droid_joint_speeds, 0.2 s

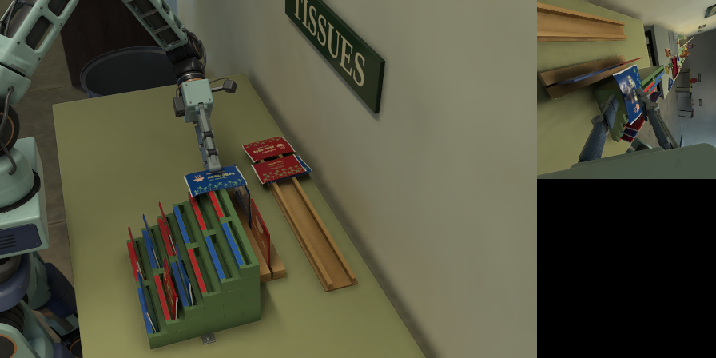R joints -36 47 -4 101 -41 73 60, 446 47 163, -1 -81 -59, 0 -59 81, 42. Torso joints 432. Base. Camera 218 -1031 971, 25 75 -61, 95 -32 -1

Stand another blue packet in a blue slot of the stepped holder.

[-0.03, 0.07, -0.03, -0.02, -0.04, 0.06, 0.01, 0.70, 0.000, 0.000, 0.000, 0.00]
